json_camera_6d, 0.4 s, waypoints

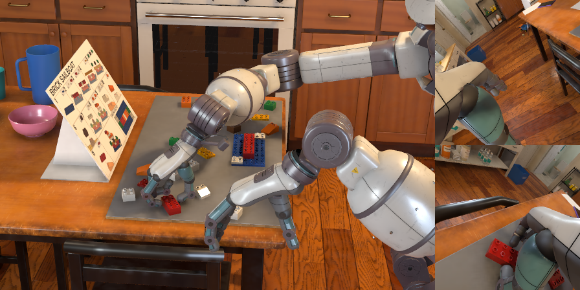R -124 151 1805, -2 89 45, -92 16 -36, 23, tips 24 28 133, 25 89 135, 9 54 93. L 67 173 1294, -1 89 45, 100 4 -5, 119, tips 21 13 152, 30 -130 154, 6 -130 154. Base. Camera 969, 1 -89 -45
{"right": {"position": [-0.124, 0.151, 1.805], "rotation": [0.392, 0.416, -0.820, -0.920, 0.163, -0.357], "gripper": 0.023, "thumb": [0.024, 0.028, 0.133], "index": [0.025, 0.089, 0.135], "middle": [0.009, 0.054, 0.093]}, "left": {"position": [0.067, 0.173, 1.294], "rotation": [0.059, -0.452, 0.890, 0.998, 0.036, -0.048], "gripper": 0.119, "thumb": [0.021, 0.013, 0.152], "index": [0.030, -0.130, 0.154], "middle": [0.006, -0.130, 0.154]}, "base": [0.000, 0.000, 0.000]}

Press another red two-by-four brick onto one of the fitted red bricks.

{"right": {"position": [-0.123, 0.151, 1.805], "rotation": [0.392, 0.416, -0.820, -0.920, 0.163, -0.357], "gripper": 0.014, "thumb": [0.024, 0.033, 0.133], "index": [0.025, 0.080, 0.135], "middle": [0.009, 0.055, 0.092]}, "left": {"position": [0.067, 0.173, 1.294], "rotation": [0.058, -0.452, 0.890, 0.998, 0.036, -0.047], "gripper": 0.119, "thumb": [0.021, 0.013, 0.152], "index": [0.030, -0.130, 0.154], "middle": [0.006, -0.130, 0.154]}, "base": [0.000, 0.000, 0.000]}
